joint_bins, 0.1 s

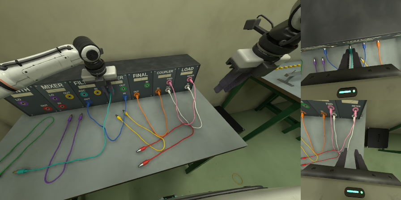R joints 106 75 -81 118 -86 98 -136, 429 -344 216, 29 0 -96, 0 -100 0, 30. L joints 90 30 -84 85 75 -88 61, 589 151 112, 29 3 -96, 10 -100 0, 13. Torso joints 361. Base. Head -8 45. Camera 151 -11 473, 70 -9 -71, -13 -99 0

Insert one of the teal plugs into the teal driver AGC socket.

128 127 128 127 128 128 128 60 128 124 128 118 128 130 122 0 128 128 128 128 128 128
